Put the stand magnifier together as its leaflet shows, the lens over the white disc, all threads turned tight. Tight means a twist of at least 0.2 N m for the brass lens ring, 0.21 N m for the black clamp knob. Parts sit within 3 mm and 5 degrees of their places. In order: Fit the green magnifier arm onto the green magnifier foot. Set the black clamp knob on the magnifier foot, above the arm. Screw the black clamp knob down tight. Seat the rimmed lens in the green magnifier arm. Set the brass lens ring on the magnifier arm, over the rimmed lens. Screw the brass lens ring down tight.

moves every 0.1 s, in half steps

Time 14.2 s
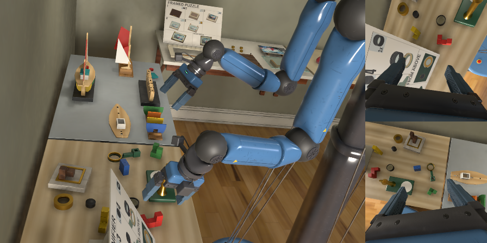C529 R513655560446583485454486588094e619632585 L515673450463591519589529534094e605632477

hold
L497496508495502503500
L490490521489504506500
L479480539480506511500
L472470558471508515500
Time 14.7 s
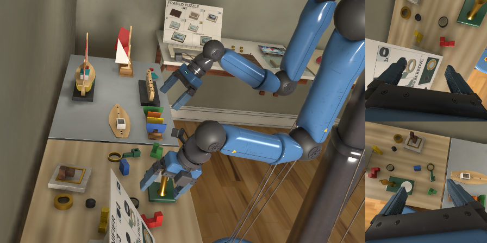C529 R513655560446583485454486588094e619632585 L511670456458590510588538527094e608632479

L468466566468512519500
L468468566469512517500
L473474552475512514500
L482482535486510510500
L489490518493506505500
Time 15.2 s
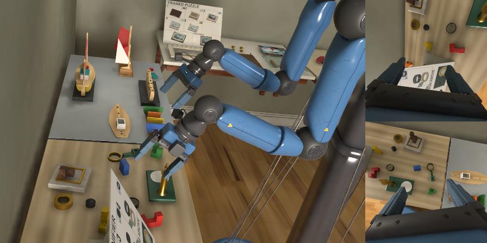C529 R513655560446583485454486588094e619632585 L504663470447585495584553507094e613632481

hold
L500500500
hold
hold
B502502496
B505506484
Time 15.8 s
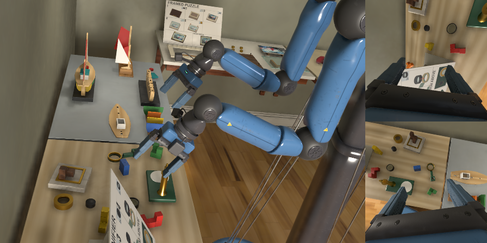C529 R513655560446583485455486588094e619632585 L504663471446584495584554506094e612632480

B511511469
B516516455
B521520444
B524523436
B525524432
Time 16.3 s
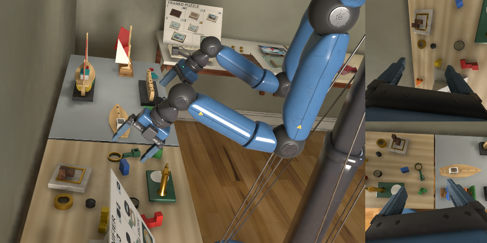C529 R509655575444583495472486595094e618632581 L484663489446584505584554491094e592632479

B525524431
B524522434
B521520441
B517516451
B512512464
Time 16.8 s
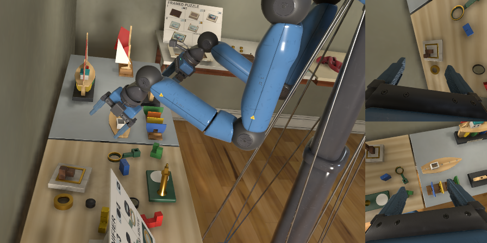C529 R508655596445583508495487599094e616632575 L463663519449585517579553471094e567632483

B507508478
hold
hold
hold
hold
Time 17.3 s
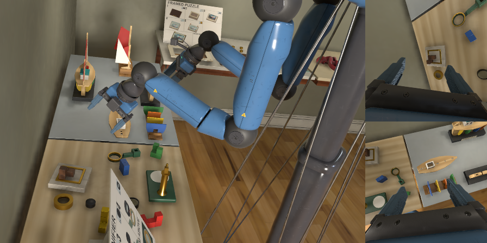C529 R510655599445583511499486599094e615632575 L462663523450584519578554468094e563632484

hold
hold
hold
hold
hold
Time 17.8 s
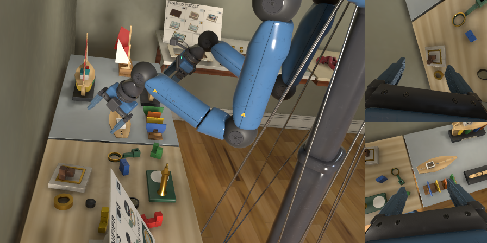C529 R509655600445583511499486599094e615632575 L461663523450584519578554468094e563632484

hold
R502502499 L502502499
R500512500e500512500 L500512500e500512500
R498530501e500530500 L498528501e500530500
R500542500e500540500 L498542501e500540500
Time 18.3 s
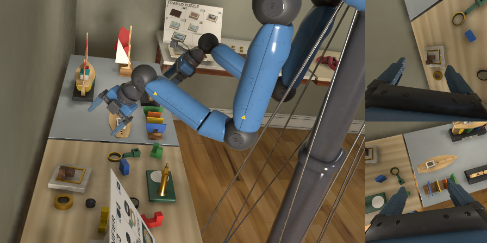C529 R509658599445583511499486599094e615635574 L461666523450584519578554468094e563635484

R500546500e502542499 L500548500e502542499
R500544500e502542499 L500544500e502542499
R502536499e498540501 L502534499e498540501
R502520499e496532501 L502520499e498532501
hold
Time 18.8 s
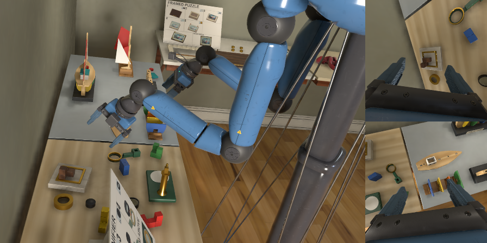C529 R509669599445583511499486599094e615646574 L461677523450584519578554468094e563646484

hold
L500500500
hold
R500500500
L504500507500504500460
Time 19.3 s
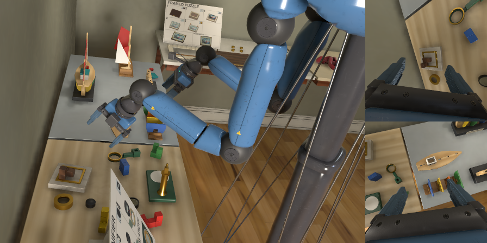C529 R509669599445583511499486599094e615646575 L461677524450584520578554468094e563646484

L511504522498510499460
L508514541495516497460
L495526560496524495500
L494542575495532489500
L505556586489536485467
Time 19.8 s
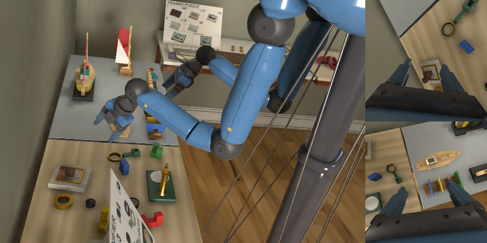C529 R509669599445583511499486599094e615646574 L462685539461588525572547448061e557646487

L527564588482538481500
L550564581477538478500
L568560571474536477500
L580556563472534477500
L581550553474532477500
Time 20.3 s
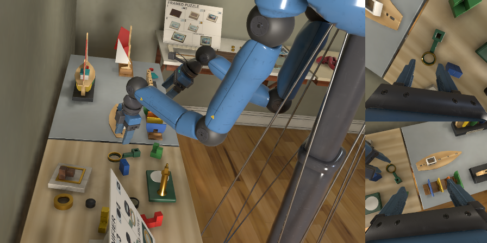C529 R509669599445583511499486599094e615646575 L479702560488599511555516418050e546644498

L575544542478526477500
L557536529482518482500
L536526516488510489500
L519514509496506495500
L507506502
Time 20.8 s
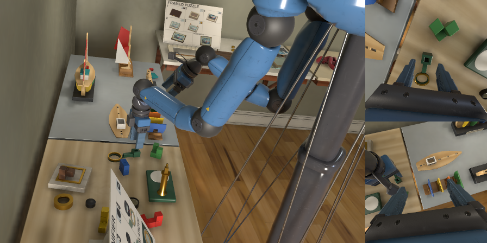C529 R509669600445583511499486599094e615646575 L490710566500600500544500410050e543641506

hold
hold
hold
L501516502
L502534501
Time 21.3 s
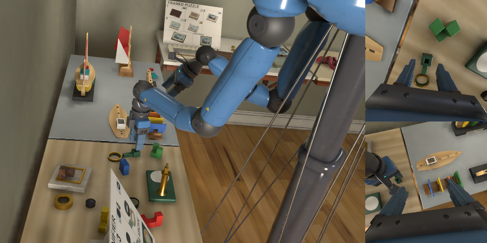C529 R509669599445583511499486599094e615646574 L490712566500600500545500410050e543641506

L502542501
L502544499500500500486
L502536499
L502526499
hold
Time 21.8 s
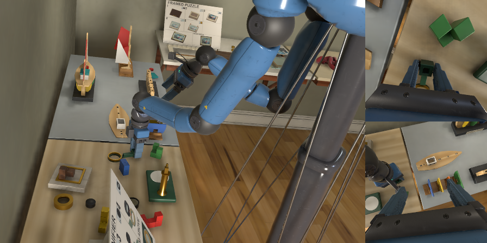C529 R509669599445583511499486599094e615646574 L491722566500600500545500410036e541640508

L500502500
L500500500500500500464
hold
hold
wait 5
L501484498503508503500
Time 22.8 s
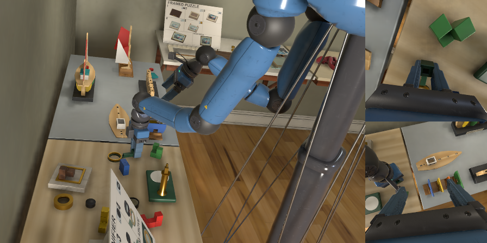C529 R509669599445583511499486599094e615646574 L491722566500600500545500410027e541640508

L503468495507518508500
L507460488511534515500
L511454480515548523500
L517452466515558529500
L523450453512564532500
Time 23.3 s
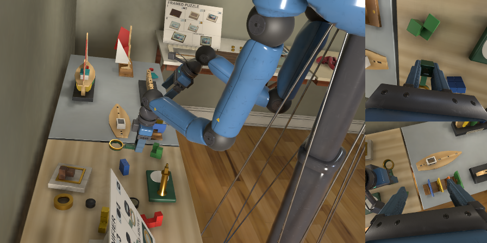C529 R509669600445583511499487599094e615646575 L493711561485598514508515401027e555645493

L531446443506568532500
L535444431497568530500
L542442418489570524500
L546440411482570518500
L547442406476570510500
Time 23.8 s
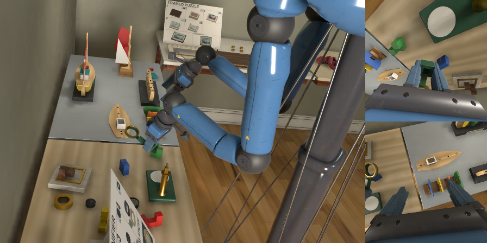C529 R509669599445583511499487599094e615646575 L504695541475594524442506419027e576645471

L550446403471570502500
L549454406469568493500
L544464411467564487500
L537476424470556484500
L529488439474548483500
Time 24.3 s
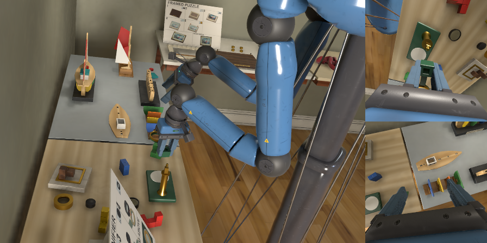C529 R509669599445583511499486599094e615646574 L516683516492599508405495468027e586642469

L519502461483532486500
L510512478491518490500
L505512490494508495500
L501504498
hold
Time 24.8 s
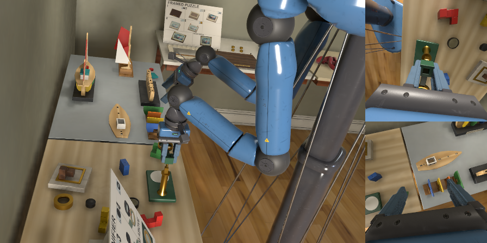C529 R509669599445583511499486599094e615646574 L519685510500600500401500485027e586642470

hold
L500500500
L498504501500502500500
L498508501
L498510501
L500510500
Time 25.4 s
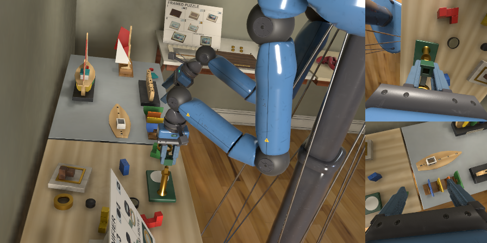C529 R509669599445583511499486599094e615646574 L519687510500600500401500486027e586642470

L500508500
L500508500
L500510500
L502510499
L502510499
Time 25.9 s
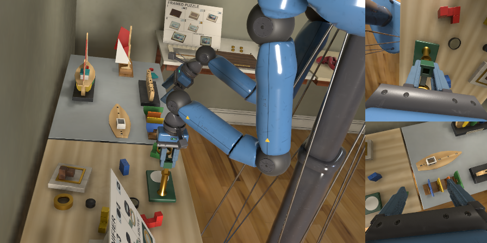C529 R509669599445583511499486599094e615646574 L519690510500600500401500486027e586642470

L500510500
L500508500
L500508500
L500510500
L500510500
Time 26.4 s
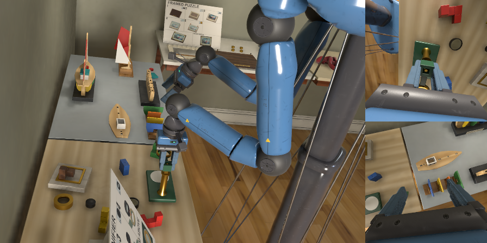C529 R509669599445583511499486599094e615646574 L519693510500600500401500486027e587642469

L500510500
L500510500
L500508500
L500508500
L500510500
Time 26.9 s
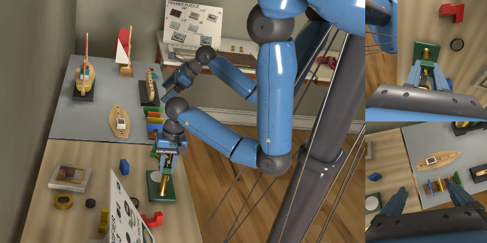C529 R509669599445583511499486599094e615646574 L519696510500600500401500486027e587642469

L500508500
hold
hold
L500500500
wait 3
L500500500500500500515
hold
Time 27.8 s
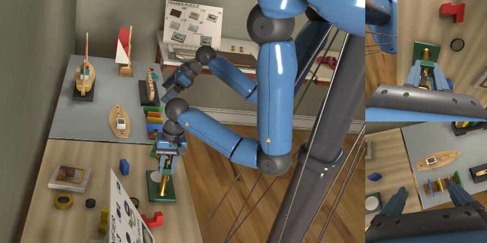C529 R509669599445583511499486599094e615646574 L519696510500600500401500486027e587642469

hold
hold
hold
hold
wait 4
L500480500
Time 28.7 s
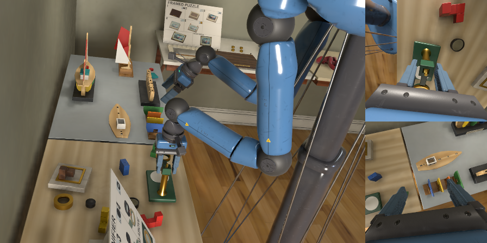C529 R509669599445583511499486599094e615646574 L519695510500600500401500486042e587642469

L501456502501496502500
L501432502502488508500
L501418502504478511500
L494422500505462515500
L486440496507446517508
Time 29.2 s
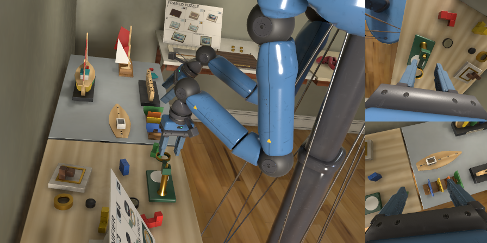C529 R509669599445583511499486599094e615646574 L518676511490599502408491463042e588641468

L474464489511436515500
L461488483513430515500
L452508479512428513500
L444520475513426509500
L437530471516426504500
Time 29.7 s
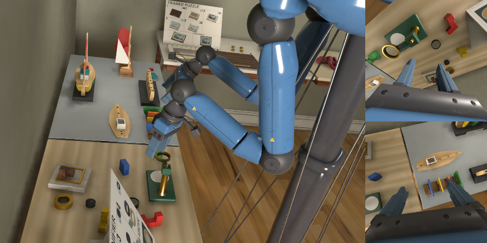C529 R509669599445583511499486599094e615646574 L505677505477597502454491412050e589642471

L434536468515426502500
L429542467515426500500
L426546468514428498500
L425548466513426494500
L427548466512426492500
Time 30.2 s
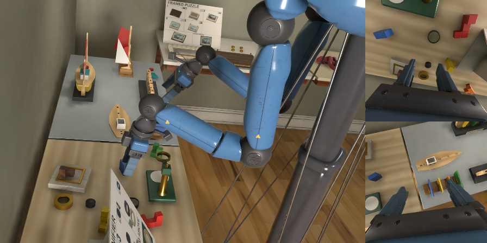C529 R509669599445583511499486599094e615646574 L485689496480598500524505403050e576645481

L427546468512426490500
L429546472511428488500
L434544474509428487500
L441542478506428486500
L451538484506434486500
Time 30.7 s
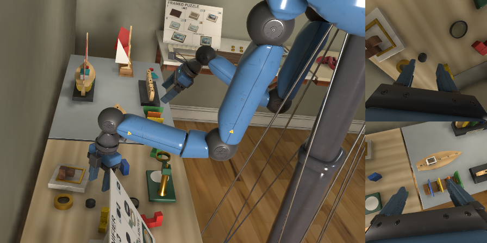C529 R509669599445583511499486599094e615646574 L467702488494600499581505442050e552646485

L464534490505446488500
L480530496501462491500
L491524499501478496500
L496514501
hold
